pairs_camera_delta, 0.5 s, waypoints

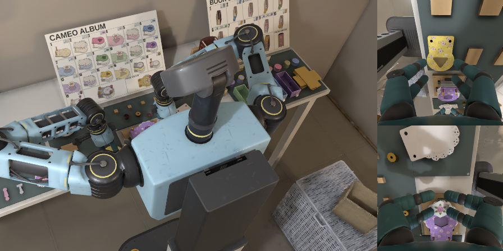R -82 -15 1432, 0 53 85, 45 75 -47, 12, tips 19 -15 108, 19 14 107, -19 19 110, -19 -18 110. L -272 75 1319, 7 51 86, -46 -75 48, 48, tips 19 32 131, 19 -32 131, -19 -32 131, -19 32 131. Base. Camera 1204, 12 -59 -80

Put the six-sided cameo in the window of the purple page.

R: position x=+0 y=+7 z=+3 rotation rx=-0.3 ry=+0.4 rz=-0.2 grip=-1 thumb thumb_x=+0 thumb_y=+0 thumb_z=+0 index index_x=+0 index_y=+0 index_z=+0 middle middle_x=+0 middle_y=-6 middle_z=-3 ring ring_x=+0 ring_y=+6 ring_z=-3 | L: position x=+0 y=+0 z=+0 grip=+1 thumb thumb_x=+0 thumb_y=+0 thumb_z=+0 index index_x=+0 index_y=+0 index_z=+0 middle middle_x=+0 middle_y=+0 middle_z=+0 ring ring_x=+0 ring_y=+0 ring_z=+0 | base forward=+0 left=+0 turn_left=+0.0
